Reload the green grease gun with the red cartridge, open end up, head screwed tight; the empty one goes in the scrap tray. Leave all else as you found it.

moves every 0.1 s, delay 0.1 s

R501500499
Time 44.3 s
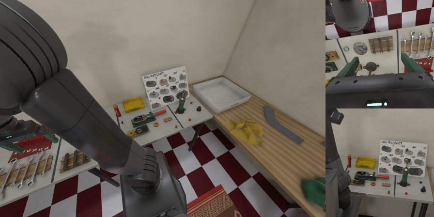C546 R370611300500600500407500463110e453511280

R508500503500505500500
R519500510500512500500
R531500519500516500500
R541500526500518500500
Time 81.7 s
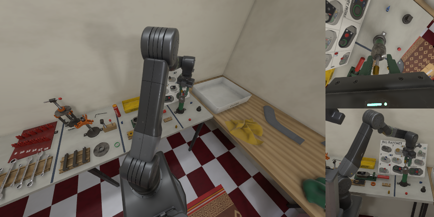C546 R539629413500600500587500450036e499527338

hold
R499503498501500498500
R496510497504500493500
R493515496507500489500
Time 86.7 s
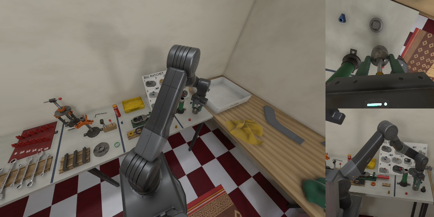C546 R568663401500600500573500431048e520542347

R499518499
R499513499500501500514
hold
hold
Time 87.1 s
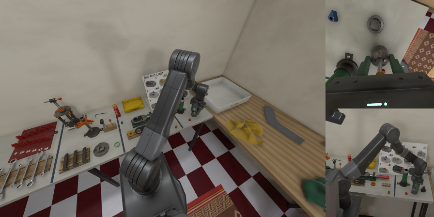C546 R567670401500600500572500431048e522546351

hold
hold
R500501499
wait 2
R500488499
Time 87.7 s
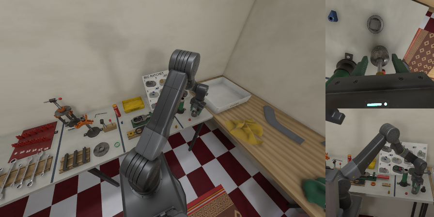C546 R568671401500600500572500431062e522547351

R500473498
R499457498
R499448498
R498444499
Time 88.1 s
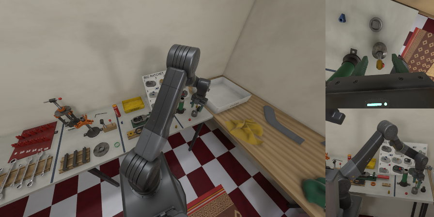C546 R567657401500600500572500431062e519541347

R494446500500501500488
R482456505500505500500
R470468511500509500500
R457483516500513500500
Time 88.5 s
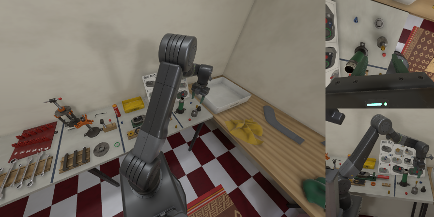C546 R564638402500600500570500429062e513531339

R451495518500516500500
R453504517500518500500
R462510514500518500500
R476520508501518501500
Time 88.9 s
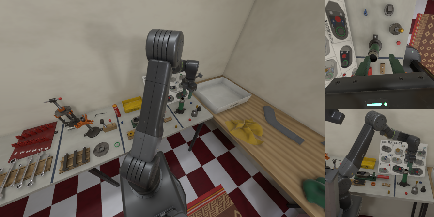C546 R543635411501600500549499413050e503529339

R489527503501518501500
R497526500500518500500
R499519499500517500500
R499509499501511500500
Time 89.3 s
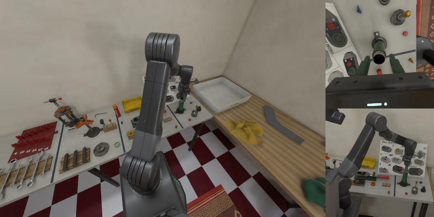C546 R539645412500600500525499403050e501532344

hold
R499500498500500500500
R499500498500499500480
hold
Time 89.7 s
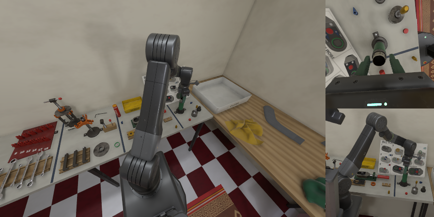C546 R539646412500600500518500402050e501532345

R500500498500500500500
hold
hold
hold
R500488498500499500500
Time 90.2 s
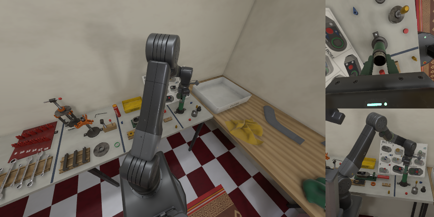C546 R539646412500600500518500402031e501532345

R500474498500498500500
R500461499
R499456499500498500500
R499454499500498500500
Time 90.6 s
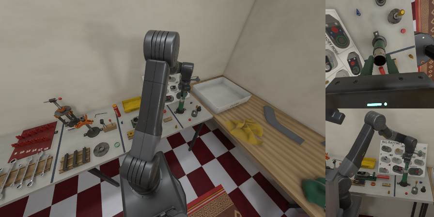C546 R539636412500600500520500402032e500529340

R499454499500498500500
R497457499501498498500
R491462498501498497500
R477474498502498496500
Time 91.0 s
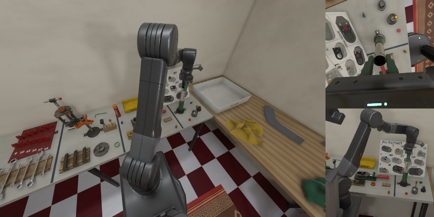C546 R538617413501600501523500403031e497524333

R464487498502497495500
R453496497502497494500
R447500497502498494500
R445500497503498495500
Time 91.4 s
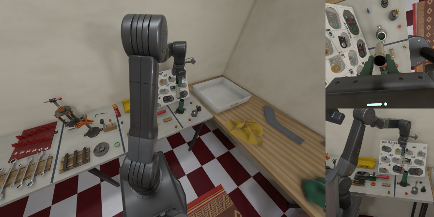C546 R525609412508600503527501404031e489518326

R445500498503498495500
R446500497502498495500
R445501497502498495500
R445500497502498495500
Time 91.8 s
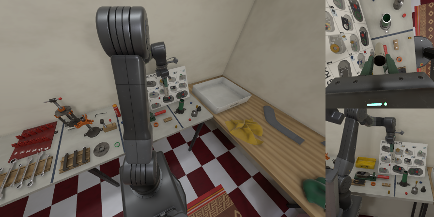C546 R501609412516598507530502405031e479515320

R445500498502498495500
R446500498502498495500
R446501500502498495500
R447500506502498494500
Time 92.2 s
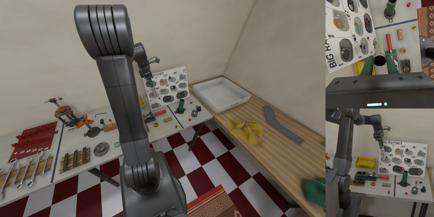C546 R481609411523597510532502405031e470515318

R448501513502498494500
R451507518502498495500
R454515520502498495500
R461527518502498495500
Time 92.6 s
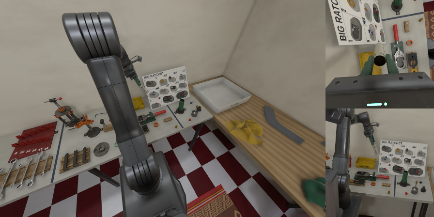C546 R456610417532594514536502407031e460519323

R468538515502498495500
R477546511502498495500
R484548508502498494500
R489540505502498494500
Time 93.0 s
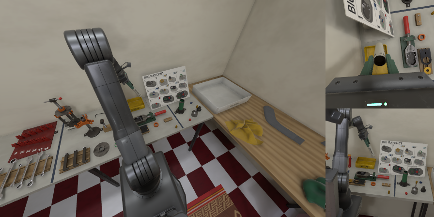C546 R441625424540590517538501408031e448528334

R493529503502498495500
R497515500
R500505499
R501500499500500500500
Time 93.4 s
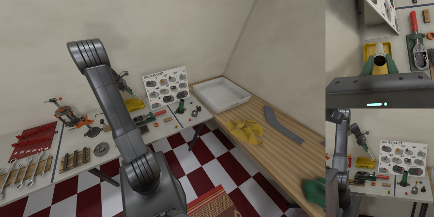C546 R437638425546587520540500409031e441535340

hold
hold
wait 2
R502500499
hold
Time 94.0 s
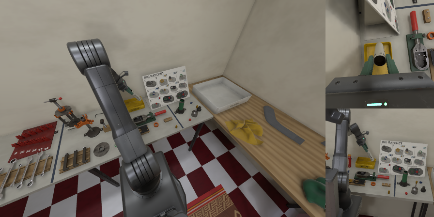C546 R437638426546587520540500409031e441535340

R502500499
hold
hold
hold
R500509499
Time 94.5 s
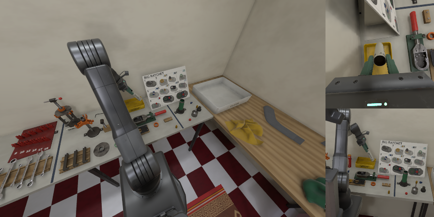C546 R438638426546587520540500409031e441535340

R499519499
R498527499
R498529499
R499525499
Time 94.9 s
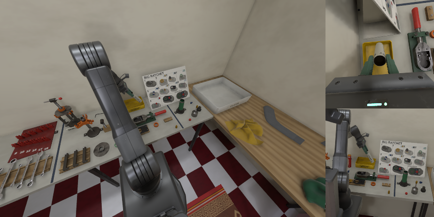C546 R437644426546587520540500409031e439538343

R499519499500500501500
R492514495499500504500
R484512491497500507500
R480516489495500511500
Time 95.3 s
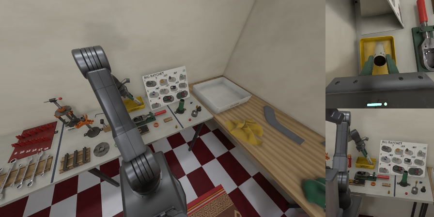C546 R435653425544588520540500409032e437542345

R478521489494500514500
R480525490493500516500
R483527491492500517500
R487527493492500517500
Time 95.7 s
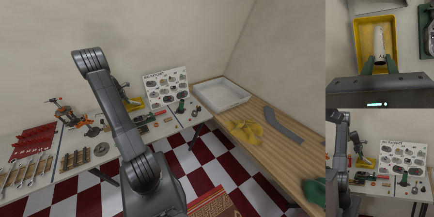C546 R426661421527596512540500409032e436543346

R491526495493500516500
R494525496495500513500
R497523497496500510514
R498514498
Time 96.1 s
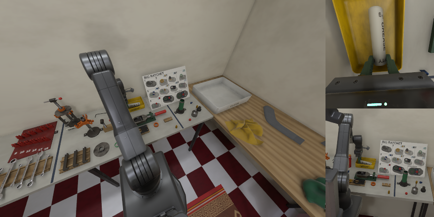C546 R421672419505600502540500409032e438548352

R500505499499500502500
hold
hold
hold
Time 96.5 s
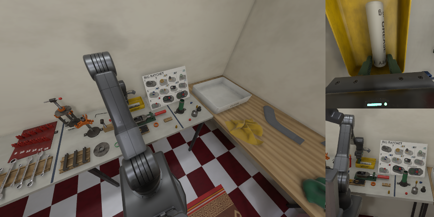C546 R421676419500600500540500409046e438550354

hold
hold
hold
R500490499500497500500
R500478499500494500500
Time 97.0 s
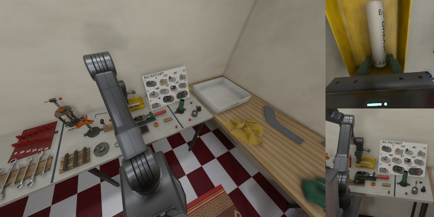C546 R421676419500600500540500409046e438550354

R501464499501493500500
R500456497500493500500
R498452494500493500500
R494453490500493500514
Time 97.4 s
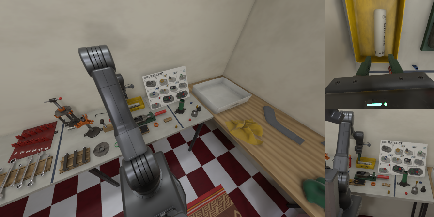C546 R421659418500600500550500413046e441542348

R489458481500493500500
R483464473500492500500
R479474467500492500500
R478484465499493500500
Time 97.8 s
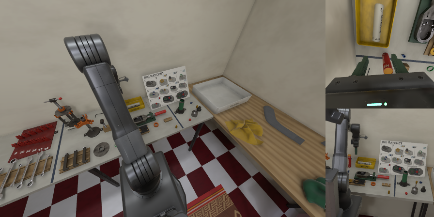C546 R416644412500600501558500419060e444531336

R481493469499493500500
R486497478500493500500
R494500488
hold
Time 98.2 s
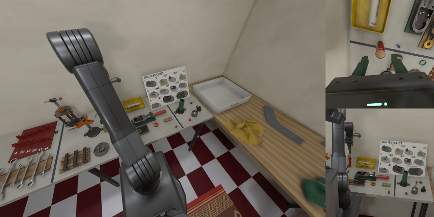C546 R408639400500600500567500426060e442527328

R501501499
hold
R501501499
R501509498
R501518498500500500492
